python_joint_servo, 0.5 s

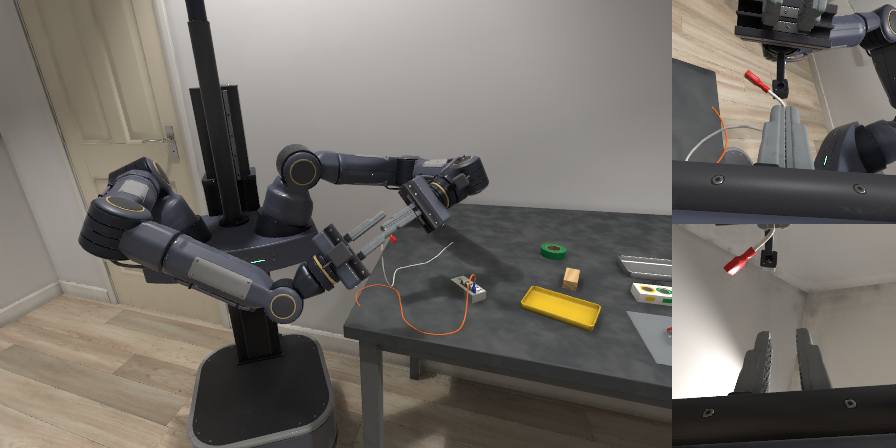R joints -8 92 39 68 83 62 73, 469 303 193, -5 86 51, -59 -44 68, 20. L joints 94 80 103 95 150 -83 -25, 392 338 150, 22 -92 -33, -56 -39 73, 0. Torso joints 468. Camera 1039 102 445, -91 18 -38, 22 97 -6
right.servo_j([-0.141, 1.601, 0.688, 1.182, 1.449, 1.078, 1.279])
right.gripper.move(0.020)
left.servo_j([1.643, 1.395, 1.789, 1.650, 2.611, -1.447, -0.430])
left.gripper.move(0.000)
torso.move(0.468)

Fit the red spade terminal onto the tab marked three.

right.servo_j([-0.074, 1.535, 0.813, 1.450, 1.877, 0.790, 1.010])
left.servo_j([1.582, 1.392, 1.775, 1.557, 2.628, -1.588, -0.492])
torso.move(0.470)
